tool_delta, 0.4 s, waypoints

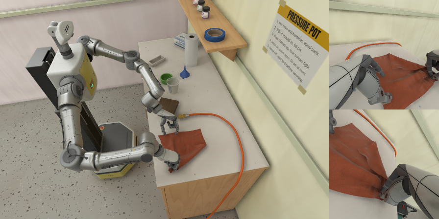R -24 969 430, -1 98 -21, 100 -1 -8, 0, tips 18 47 132, 18 56 133, 7 49 68, -11 46 60. L -28 944 630, 3 81 -59, -100 0 -5, 32, tips 13 -17 134, 16 -84 135, 7 -47 80, -11 -44 72. Camera 984, -5 76 65, 100 7 0

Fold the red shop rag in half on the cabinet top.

R500500506501500500500t502526487i506474486m500500501r500500500 L498509506499498499500t500500500i500500500m500500500r500500500
